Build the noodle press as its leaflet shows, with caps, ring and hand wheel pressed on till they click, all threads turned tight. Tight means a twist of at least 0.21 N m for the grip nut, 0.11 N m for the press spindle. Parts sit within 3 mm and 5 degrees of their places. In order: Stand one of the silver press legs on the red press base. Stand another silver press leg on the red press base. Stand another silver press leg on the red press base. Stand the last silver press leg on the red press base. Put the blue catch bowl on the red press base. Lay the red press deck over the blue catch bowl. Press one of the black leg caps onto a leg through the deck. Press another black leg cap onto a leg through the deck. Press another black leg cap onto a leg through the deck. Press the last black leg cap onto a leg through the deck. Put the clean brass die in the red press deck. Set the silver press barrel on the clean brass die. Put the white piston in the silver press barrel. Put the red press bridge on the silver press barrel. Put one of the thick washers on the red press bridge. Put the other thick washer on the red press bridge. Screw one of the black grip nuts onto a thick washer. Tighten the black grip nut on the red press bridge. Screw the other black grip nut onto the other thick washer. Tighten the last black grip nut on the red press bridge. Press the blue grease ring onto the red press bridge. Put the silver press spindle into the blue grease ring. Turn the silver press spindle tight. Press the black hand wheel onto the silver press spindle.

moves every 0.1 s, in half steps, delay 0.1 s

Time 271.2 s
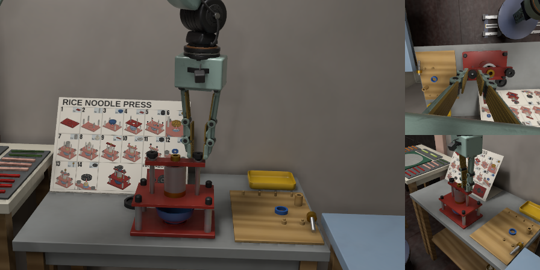C517 R500604560500600500406500533028e428446502

R500500500500578500500
R501500501500578500500
R501500501500580500500
R500500500500580500500
R500500500500578500500
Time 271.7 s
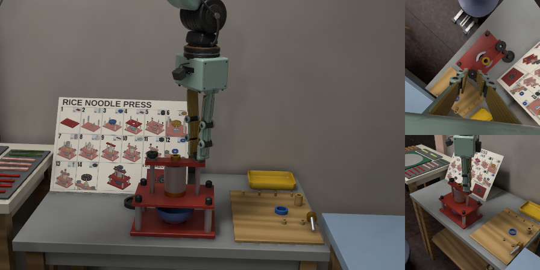C517 R500604560500600500455500589028e428446502

R501500501500578500500
R500500500500578500500
R500500500500578500500
R500500500500580500500
R500500500500580500500
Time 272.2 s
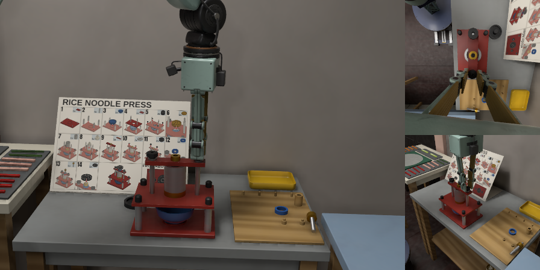C517 R500604560500600500529500596028e428446502

R500500500500578500500
R500500500500578500500
R500500500500578500500
R500500500500580500500
R500500500500580500500
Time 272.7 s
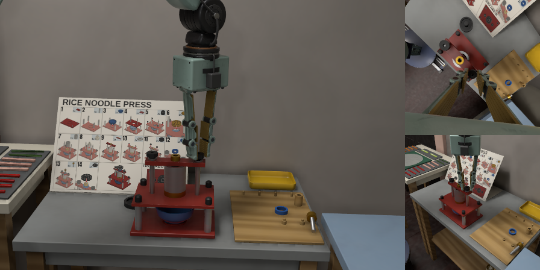C517 R500604560500600500587500549028e428446502

R500500500500578500500
R500500500500578500500
R500500500500578500500
R500500500500580500500
R500500500500580500500
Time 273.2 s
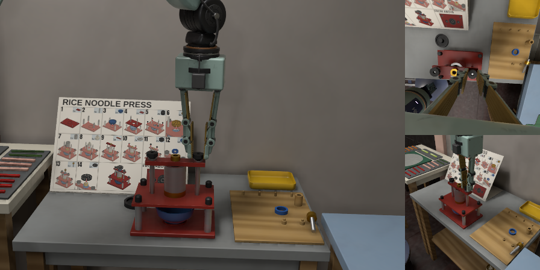C517 R500604560500600500597500476028e428446502

R500500500500574500500
R500500500500544500500
hold
hold
R500500500500500500510
hold
